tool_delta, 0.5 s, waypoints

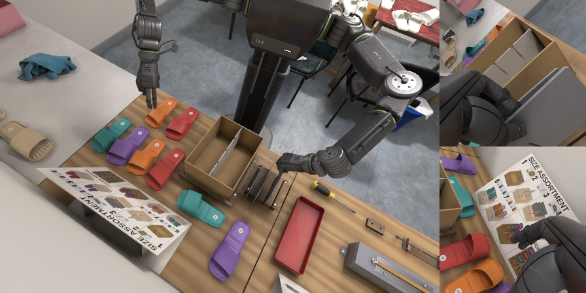R -157 602 545, 0 100 0, -3 0 -100, 81, tips 13 -8 104, 20 86 105, 5 87 105, -8 33 56, -18 33 50. L 308 712 346, 0 100 0, 86 0 -51, 0, tips 13 -33 104, 21 -44 105, 6 -44 105, -8 -34 51, -18 -33 46. Base. Camera 1690, 9 86 51, 99 -11 0

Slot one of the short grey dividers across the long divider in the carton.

R500500500t500500501i500500500m500500500r500500500l500500500 L519497401501500477500t502485494i498506498m499509496r500499497l500499498 B500500500
